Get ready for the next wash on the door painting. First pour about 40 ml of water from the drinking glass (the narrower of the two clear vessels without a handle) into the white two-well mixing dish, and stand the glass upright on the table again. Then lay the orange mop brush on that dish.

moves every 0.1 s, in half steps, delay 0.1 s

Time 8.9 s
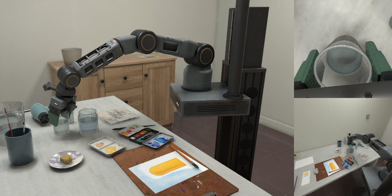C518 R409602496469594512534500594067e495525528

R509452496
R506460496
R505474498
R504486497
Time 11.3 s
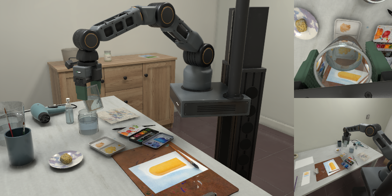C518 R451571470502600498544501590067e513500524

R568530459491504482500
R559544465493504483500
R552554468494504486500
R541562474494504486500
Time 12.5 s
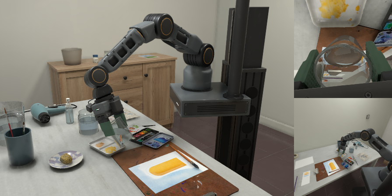C518 R472598457537591479549500587067e509513517

R500506500496500494500
R500502500
hold
hold
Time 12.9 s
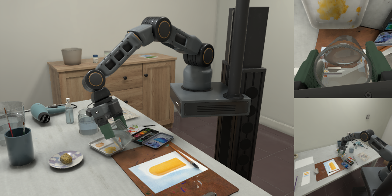C518 R472600457540589478549500587067e508514517

hold
hold
R500502500496500494500
R500504500495500488500
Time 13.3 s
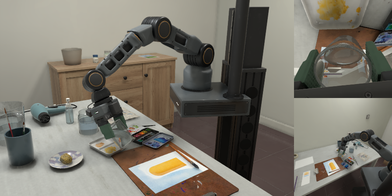C518 R473600457540589477549500587067e508515517

R499510502492500485500
R501510503490500484500
R502508501491500486500
R500504500494500490500
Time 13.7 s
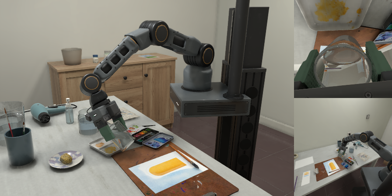C518 R473602457549582472549500587067e505519518

R500502500496500494500
R499502502497500496500
R500500500497500496500
R500500500497500496500
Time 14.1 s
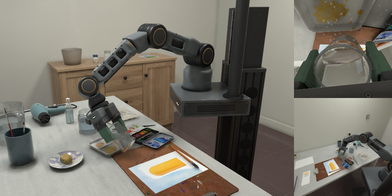C518 R473603457553580471549500587067e504521518

R500500500498500495500
hold
R500498500497500496500
R502500501497500496500
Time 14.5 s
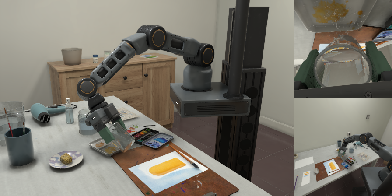C518 R472603457555578470549500587067e503522518

R499500502497500496500
R499500502497500496500
R500500500498500495500
R500500500498500495500
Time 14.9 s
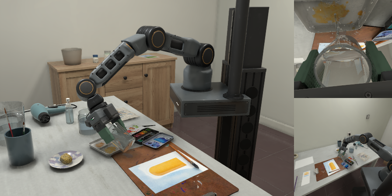C518 R473603457557576468549500587067e502524518

R500500500497500496500
R499498502497500496500
R499500502497500496500
R499500502497500496500
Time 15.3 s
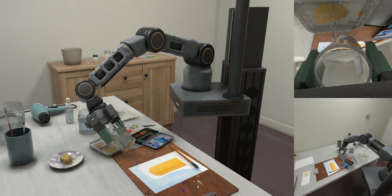C518 R472603457559574467549500587067e502525519

R500500500497500496500
R500498500497500496500
R500500500498500495500
R499498502498500495500
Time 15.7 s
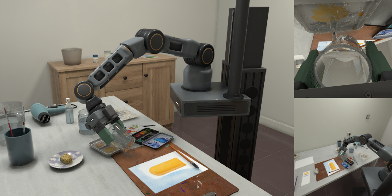C518 R472604457561572466549500587067e501526519

R499500502497500496500
R500500500497500496500
R500500500497500496500
R500500500497500496500
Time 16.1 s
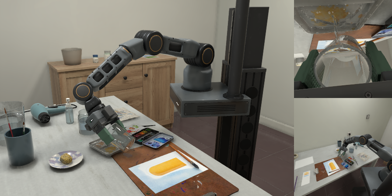C518 R472604457563570465549500587067e500528519

R500498500497500496500
R500498500498500495500
R499498502498500495500
R499500502497500496500
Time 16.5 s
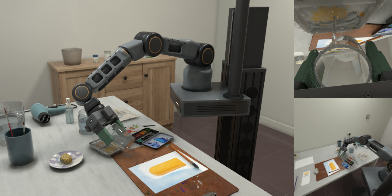C518 R472604457565567464549499587067e500530519

hold
hold
R500498500502500501500
R500496500503500504500
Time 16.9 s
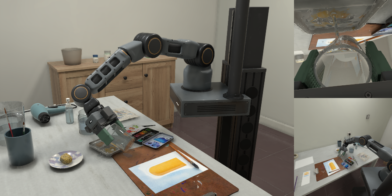C518 R472604457565566464549500587067e500530519

R502490501505500512500
R502486501511500519500
R503478499514500525500
R500474500517500529500
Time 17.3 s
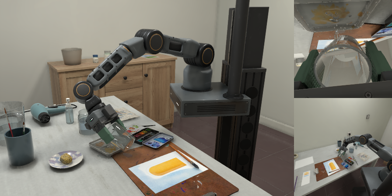C518 R472602457558575468549500587067e503522519

R500468500518500532500
R497462501518500532500
R493452505517500529500
R486442509514500525500
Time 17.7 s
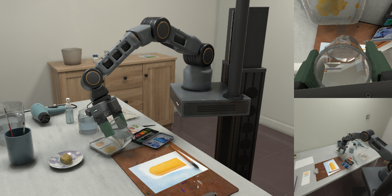C518 R472596457540589478549500587067e509510518

R479430514511498522500
R470424518509498518500
R460422525508498515500
R450428531508496515500
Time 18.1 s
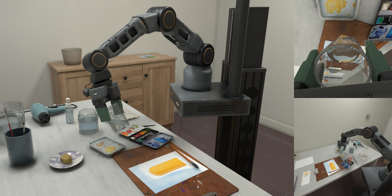C518 R467581460526596486548500588067e513502521

R441446537509496518500
R430462545508496520500
R420480551510494521500
R413492554512494524500
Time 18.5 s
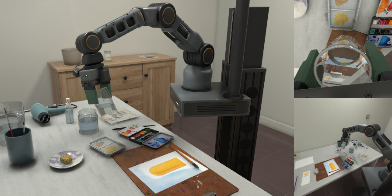C518 R454571468513599492545501589067e511502525

R411498555513494527500
R408500556513494527500
R408500556511492526500
R411504555511494526500
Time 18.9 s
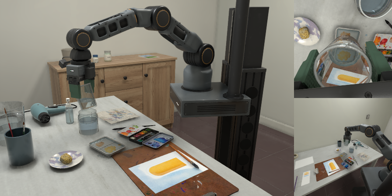C518 R435571480495600501541501591067e506506527

R418514550511494526500
R427530546511494522500
R435550539509496518500
R447566533506496514500
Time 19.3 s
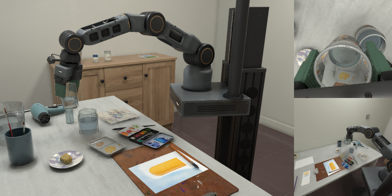C518 R419575490479597508537500593067e500512529

R458580525504496513500
R468584519503498511500
R477582513503498508500
R485572508502498505500
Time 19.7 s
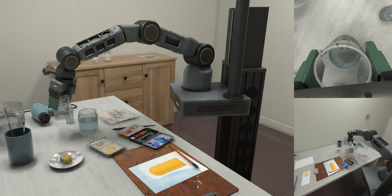C518 R410591495470595511535500594067e496521529

R493558505
R497546501
R500530500
R502520501
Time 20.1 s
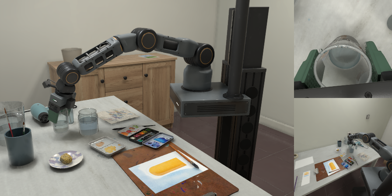C518 R409603496468594511534500594067e494527528

R502510501
R502506501
hold
hold
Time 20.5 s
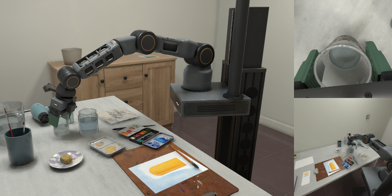C518 R409605496468594511534500594067e494528528

hold
R500500500502500501528
hold
hold
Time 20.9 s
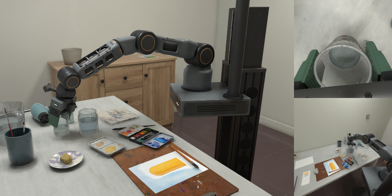C518 R409605496468594512534500594067e494528528

hold
R500500500
hold
hold
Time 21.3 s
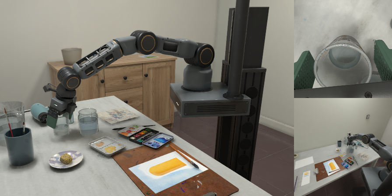C518 R409605496468594512534500594094e494528528

hold
R500496500
R500486500
R500472500
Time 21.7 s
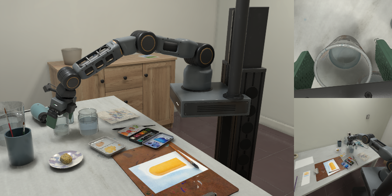C518 R409604496468594512534500594094e494527528

R500454500
R504442500498502499497
R511434497
R527440491499506497495
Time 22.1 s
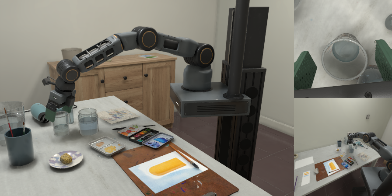C518 R409595496468594512535500594094e496520529

R547456484497508496500
R568478477496512495500
R585496470494516495495
R597508464495518493500
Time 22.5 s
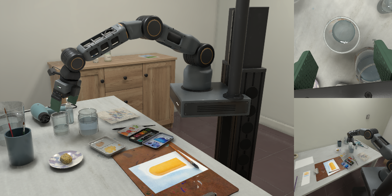C518 R420587492471595511541502591085e503508528

R604514464495520493496
R604516464495520493500
R604516464493520492497
R604516464494520490495
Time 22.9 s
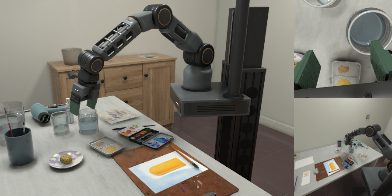C518 R441590484477597511554503584077e512500525

R604516464494520490496
R605516462493518492494
R605516462493518492500
R604514464493520492497
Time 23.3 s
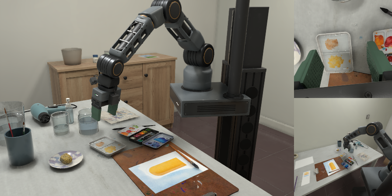C518 R463593477484598509565503576069e521495522

R604514464495520493500
R604514464495520493496
R605516462493518492500
R602516463493518492497
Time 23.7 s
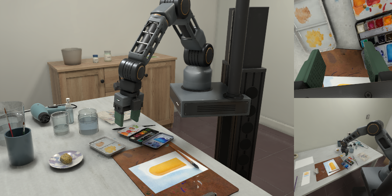C518 R485596469490599507576503565062e529492519

R604516464493520492500
R605516462493520492497
R602514463493520492500
R594512465495518493500
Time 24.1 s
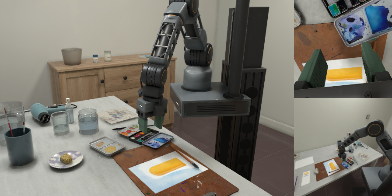C518 R507599462495600504584502554056e538491515

R583512471495514493500
R561510477496510495500
R541506485497508496500
R522502491
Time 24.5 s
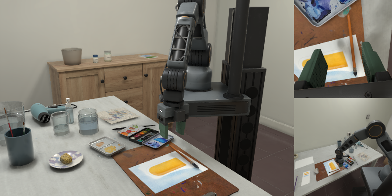C518 R522601456499600501589500545056e543491512

R508500497
R502500501498500499500
hold
hold
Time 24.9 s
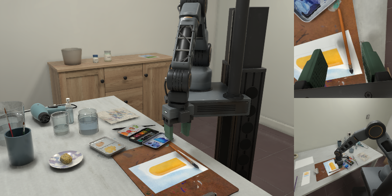C518 R524602456500600500590500544056e543491512

R501506494500500500497
R505512489
R510522480
R514530473
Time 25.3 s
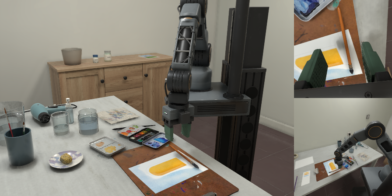C518 R525603454500600500590500544055e544493510

R516538472500500500497
R516540472
R513538480500500500497
R506534488
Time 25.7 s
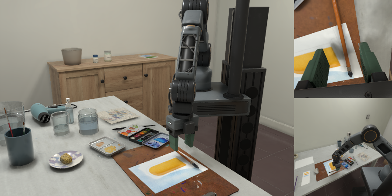C518 R528611449500600500590500544047e544500504

R503526495498500499497
R501520498
R500512500500500500497
R500508500
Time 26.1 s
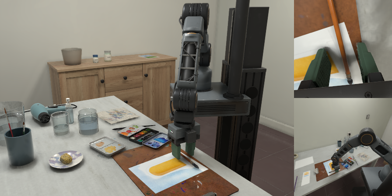C518 R529616447500600500590500544041e544503502

R500502500500500500497
hold
R499500502500500500497
hold
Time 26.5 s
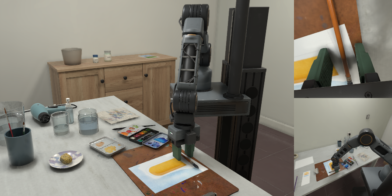C518 R529617447500600500590500544035e544503502

R500500500500500500497
hold
R502500501500500500497
hold
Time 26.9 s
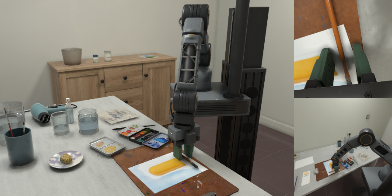C518 R529617447500600500590500544029e544503502

R500500500500500500497
hold
R500500500500500500497
hold
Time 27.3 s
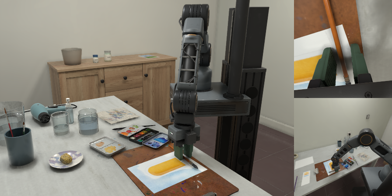C518 R529617447500600500590500544023e544503502

R500500500500500500497
hold
R500500500500500500497
hold
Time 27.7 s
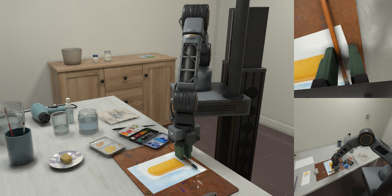C518 R529617447500600500590500544017e544503502

R500500500500500500497
hold
R500500500500500500497
hold
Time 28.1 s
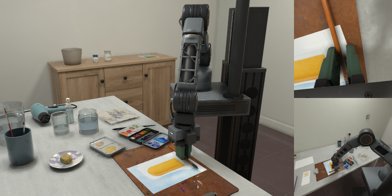C518 R529617447500600500590500544011e544503502

R499500502500500500497
hold
R500500500500500500497
hold
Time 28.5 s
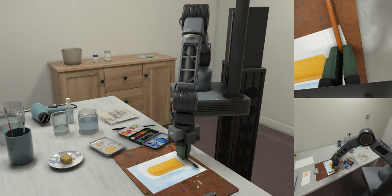C518 R529617448500600500590500544006e544503502

R500500500
hold
R500494500
R500488500500500500507
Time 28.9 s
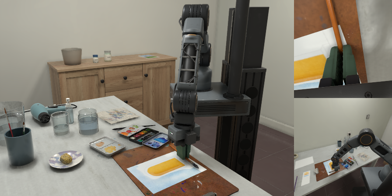C518 R529617448500600500590500544006e544503502

R499476502
R497466501
R493458501
R492456503
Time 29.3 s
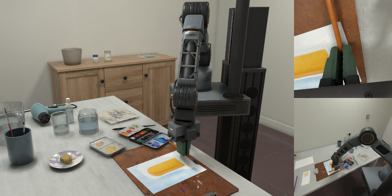C518 R529611448500600500590500544006e544499505

R492466503
R493478501
R496490500
R497496501
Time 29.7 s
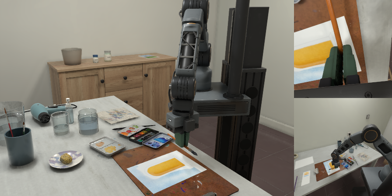C518 R527605448500600500590500544006e544497507

hold
hold
R489500503500498500500
R477500506500496500500
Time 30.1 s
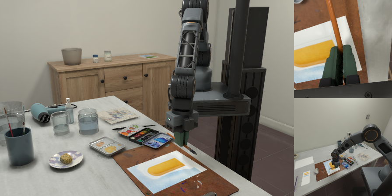C518 R527605448500600500590500544006e544496507

R453500512500492500500
R434500515500490500500
R412500522500486500500
R397500526500482500500
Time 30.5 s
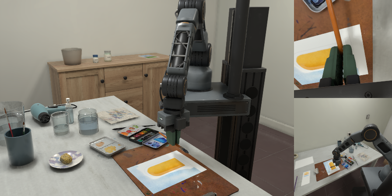C518 R516605450501600500587499549006e537497509

R389500528500482500500
R384500528499482502500
R386500529499482502500
R387500527499480502500
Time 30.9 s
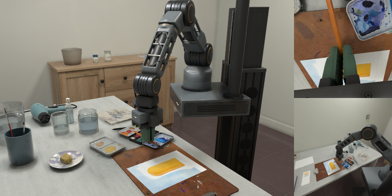C518 R493605456501600500580499561006e526501512

R391502527502482501500
R397504526502484501500
R412512522499486502500
R433520517499488502500
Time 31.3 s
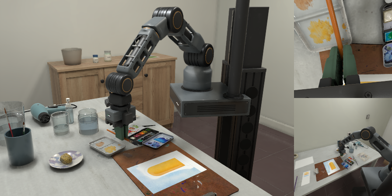C518 R471606461501600500571499570006e515508514

R459528510
R478530504500496500500
R490526502
R497520501
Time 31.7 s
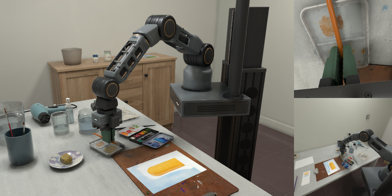C518 R463612463501600500568500574006e511514514

R500512500
R500506500500500500518
R500502500
hold
